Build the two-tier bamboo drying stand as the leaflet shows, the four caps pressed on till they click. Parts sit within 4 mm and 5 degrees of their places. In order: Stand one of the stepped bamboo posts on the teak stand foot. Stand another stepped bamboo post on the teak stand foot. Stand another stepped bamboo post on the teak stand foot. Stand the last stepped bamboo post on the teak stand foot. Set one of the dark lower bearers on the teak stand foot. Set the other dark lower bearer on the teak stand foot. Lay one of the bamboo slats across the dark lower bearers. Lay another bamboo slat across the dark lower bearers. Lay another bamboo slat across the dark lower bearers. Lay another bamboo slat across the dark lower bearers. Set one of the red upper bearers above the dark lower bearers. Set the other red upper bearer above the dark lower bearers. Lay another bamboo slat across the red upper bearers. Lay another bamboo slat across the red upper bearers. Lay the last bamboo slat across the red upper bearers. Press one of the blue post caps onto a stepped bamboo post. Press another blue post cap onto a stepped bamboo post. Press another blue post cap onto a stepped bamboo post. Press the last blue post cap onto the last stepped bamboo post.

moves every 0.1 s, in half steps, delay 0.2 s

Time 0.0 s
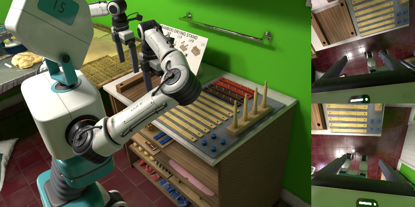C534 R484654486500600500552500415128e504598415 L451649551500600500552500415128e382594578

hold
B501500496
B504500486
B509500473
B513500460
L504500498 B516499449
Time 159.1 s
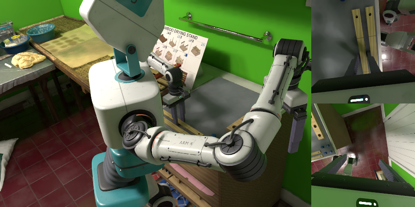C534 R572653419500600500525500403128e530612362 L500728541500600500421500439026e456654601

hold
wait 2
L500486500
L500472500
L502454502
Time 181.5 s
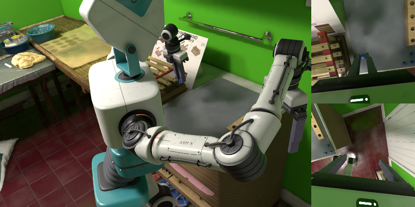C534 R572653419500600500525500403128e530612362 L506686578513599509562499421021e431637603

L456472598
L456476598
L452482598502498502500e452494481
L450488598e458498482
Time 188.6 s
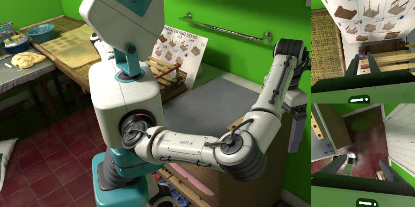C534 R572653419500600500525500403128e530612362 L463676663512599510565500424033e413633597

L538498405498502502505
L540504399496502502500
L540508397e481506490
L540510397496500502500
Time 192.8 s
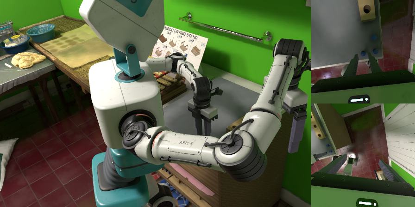C534 R572653419500600500525500403128e530612362 L525720498500600500559500419038e504662570

L500532500
L498520500
hold
hold
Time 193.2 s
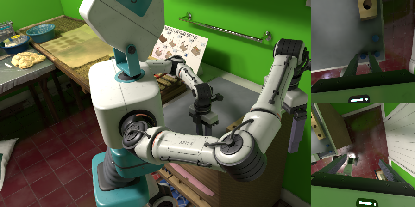C534 R572653419500600500525500403128e530612362 L525726498500600500559500420038e503665569

L500500500500500500462
hold
hold
hold
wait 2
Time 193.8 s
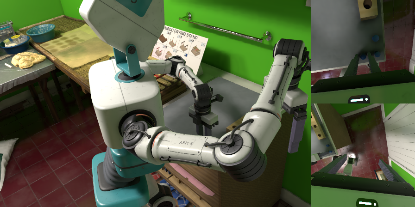C534 R572653419500600500525500403128e530612362 L525727498500600500559500420022e503665569

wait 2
L500488500
L500472500
L500454504
L495440510
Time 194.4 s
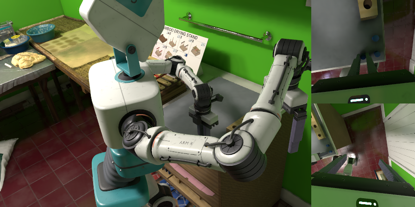C534 R572653419500600500525500403128e530612362 L525725498500600500559500420021e503664570

L485436529e493462529
L471440551e477440554
L461446570e457444566
L454454582500498502500e437462570
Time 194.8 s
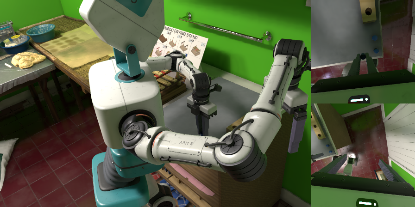C534 R572654419500600500525500403128e530612362 L523712503500600500559500419021e501654576

L451460588e420472572
L449462589
L449464589502498502500
L449464589
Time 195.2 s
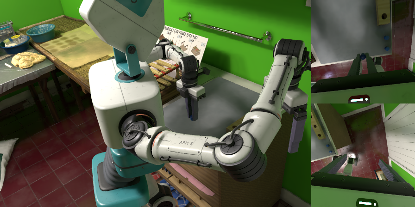C534 R572653419500600500525500403128e530612362 L513702521501600499560499420021e484647592

L449464589500498504500
L449466589
L447466589
L445466589
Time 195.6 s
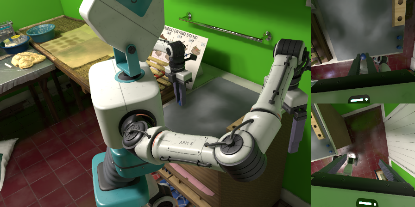C534 R572653419500600500525500403128e530612362 L502693540500600499561499421021e457641603

L441468587502498502500
L437470584
L434472582
L432472580502498500500
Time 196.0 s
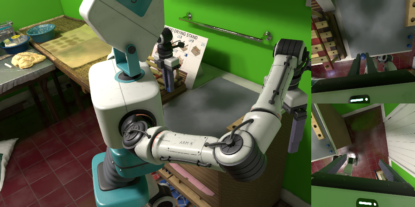C534 R572653419500600500525500403128e530612362 L489686559499600499562500421021e427635602

L432474580
L432478580
L428484577e410472435
L426488579502498500500e419454426
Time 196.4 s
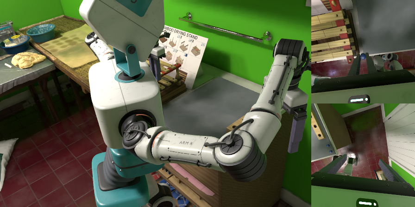C534 R572653419500600500525500403128e530612362 L474680577500600499563499422021e401632591

L426492579e433454427
L426496579e450464437
L426498579
L426498579502498500500
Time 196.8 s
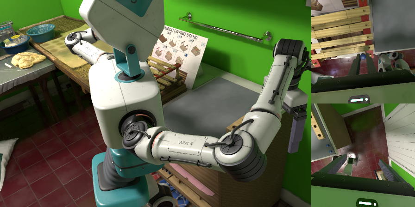C534 R572653419500600500524500403128e530612362 L458678594500600499563499423021e385623575

L424500579
L424500577
L426502577502498502500
L428504577e498508500
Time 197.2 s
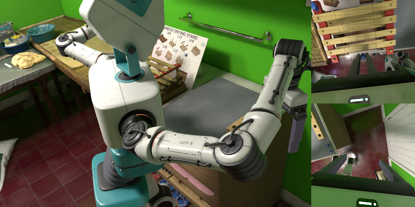C534 R572653419500600500525500403128e530612362 L441677612500600499564499423021e381623569

L433508572e501512506
L442510563
L459510546
L477506528
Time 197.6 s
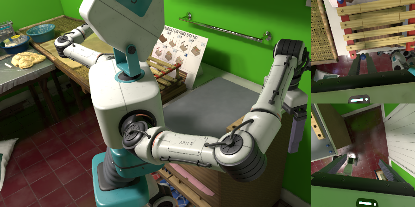C534 R572653419500600500525500403128e530612362 L426678627500600499565499424021e381624570

L491504513502500500500
hold
hold
hold
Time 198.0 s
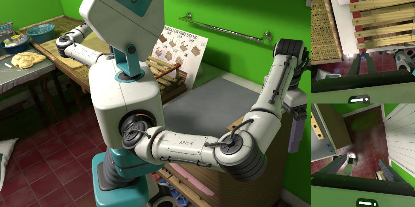C534 R572653419500600500525500403128e530612362 L421679633500600499565500424021e381624570

hold
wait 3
L502512500
L502524500
L500528500
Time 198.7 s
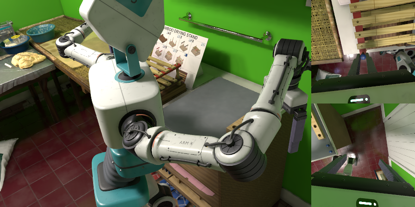C534 R572653419500600500525500403128e530612362 L421680633500600500565500424021e381625570

L500524500
L500514500
hold
hold
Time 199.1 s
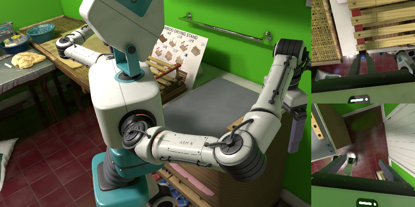C534 R572653419500600500525500403128e530612362 L421685633500600500565500424021e381626570

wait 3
L500506500
L500512500
L500518500
L500522500
hold
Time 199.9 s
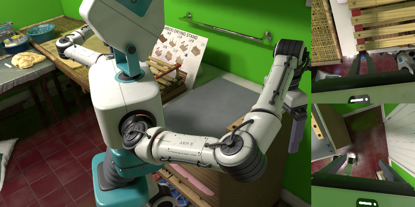C534 R572654419500600500525500403128e530612362 L421686633500600500565500424021e381626570

hold
L498508500
L498500500
L498494500
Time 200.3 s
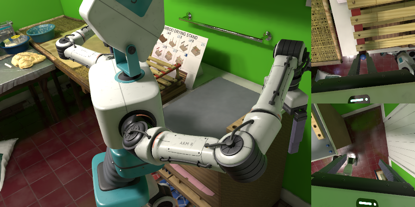C534 R572654419500600500525500403128e530612362 L421686633500600500565500424021e381626570

L500488500
L500484500
L500488500
L500492500
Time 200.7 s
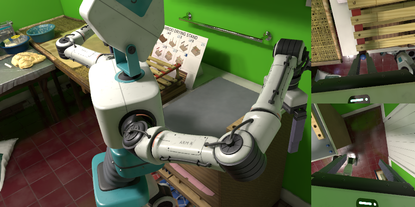C534 R572653419500600500524500403128e530612362 L421685633500600500565500424021e381626570

hold
hold
hold
hold
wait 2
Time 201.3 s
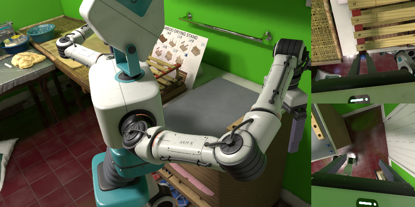C534 R572653419500600500525500403128e530612362 L421684633500600500565500424021e381625570

L498510498
L498520498
L500516500
L500506500500498500512
hold
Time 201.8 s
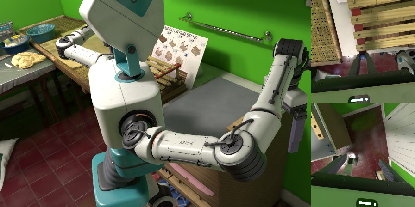C534 R572653419500600500525500403128e530612362 L421686633500600500565500424021e381626570

hold
hold
hold
hold
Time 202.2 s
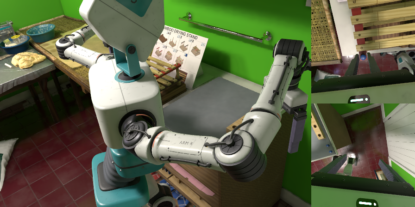C534 R572653419500600500525500403128e530612362 L421687633500600500565500424033e381626570

L502486500
L502472500
L505462494
L511458487
L529468469502502500500
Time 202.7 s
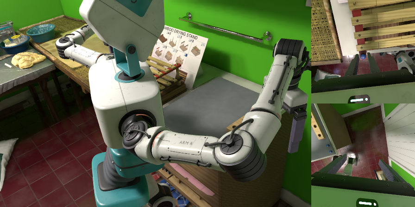C534 R572653419500600500524500403128e530612362 L421683633500600500566500424033e381625570

L547482450
L561492436
L570500425498500500505e500502500
L576504421498502500500e501508506
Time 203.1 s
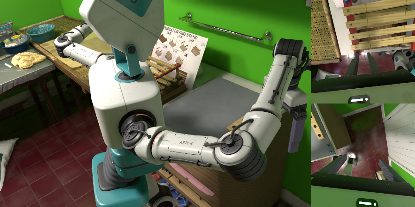C534 R572653419500600500525500403128e530612362 L429677624500600501565501424033e380623568

L576504421
L576502421
L576504421
L576504419
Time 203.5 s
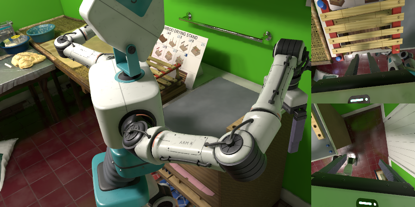C534 R572653419500600500525500403128e530612363 L445677607499600501564502423033e382623570

L576504419498502500500
L578506421e549502557
L578510421496502498500e564512565
L576514421
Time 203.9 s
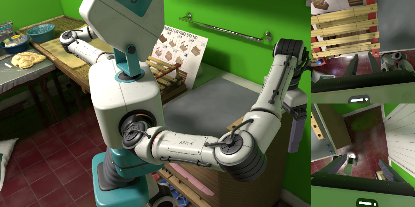C534 R572653419500600500525500403128e530612362 L461678590499600502564502423038e390621580

L576520421
L576526423498502500500
L576530423
L574534423498502498500
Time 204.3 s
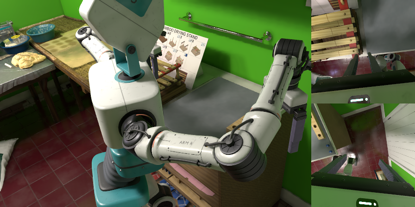C534 R572653419500600500525500403128e530612362 L478682573499600501563501423038e411626596

L572536425
L570536425e652584511
L568536422498502500500e641564494
L568536420e631536481
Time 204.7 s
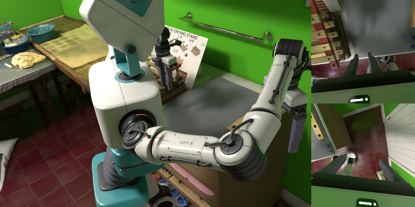C534 R572653419500600500525500403128e530612363 L494689556499600500562501422038e445645604

L568536422e615512475
L566536422e603504470
L566538422498502498500e598502460
L568538424e593506451
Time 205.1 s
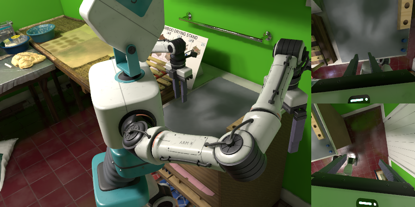C534 R572653419500600500525500403128e530612363 L508697539498600500562501421038e472650598

L568538424
L568538422498502498500
L568538422
L568538424
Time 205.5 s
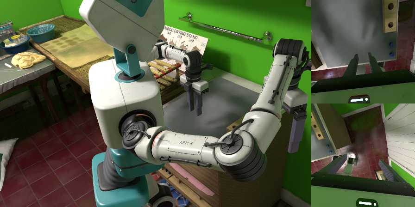C534 R572653419500600500525500403128e530612362 L523706522499600500561501421038e492653585

L568538424
L563536430498502496500
L554532439
L540524458
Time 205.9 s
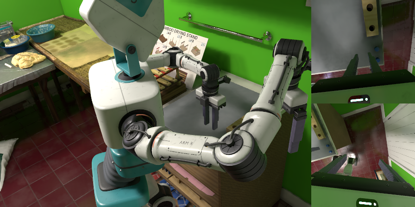C534 R572653419500600500525500403128e530612362 L538714505499600501560501420038e506658569

L525516474
L511508489
hold
hold
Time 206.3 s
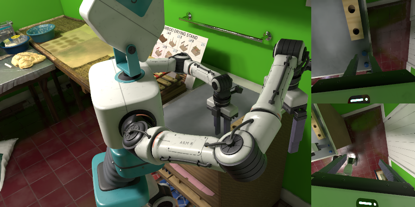C534 R572653419500600500525500403128e530612362 L545719496500600501560501420038e510659562

hold
hold
hold
L502514500
